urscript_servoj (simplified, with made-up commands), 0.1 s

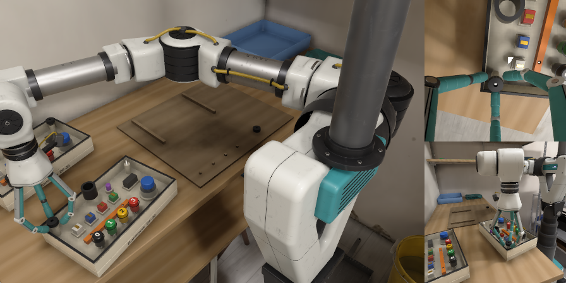R joints 95 -12 -91 62 -88 89 85, 471 264 68, -1 0 -100, -98 19 1, 27, tips 0 -20 199, 18 10 199, -17 10 199. Torso joints 318. Base. Camera -127 376 711, 54 -55 -64, -71 -70 0
servoj([1.6555, -0.2141, -1.5925, 1.0905, -1.5359, 1.5563, 1.4920])
rq_move(215)
set_thumb([0.000, -0.020, 0.199])
set_index([0.018, 0.010, 0.199])
set_middle([-0.017, 0.010, 0.199])
set_torso([0.318])
set_base([0.000, 0.000, 0.0000])

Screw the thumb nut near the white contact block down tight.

servoj([1.6537, -0.2156, -1.5896, 1.0884, -1.5386, 1.5620, 0.8283])
rq_move(214)
set_thumb([0.000, -0.021, 0.199])
set_index([0.018, 0.011, 0.199])
